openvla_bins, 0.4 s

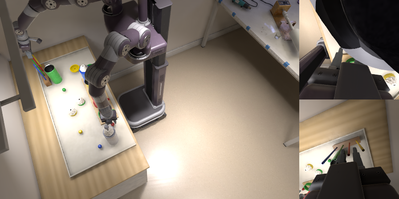R -807 -302 1361, -20 51 84, -31 -84 44, 24. L -251 147 1322, 0 46 89, -98 18 -9, 39. Base. Camera 2101, 0 -47 -88

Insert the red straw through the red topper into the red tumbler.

128 134 140 128 128 128 66 129 128 128 128 128 128 106 128 128 128
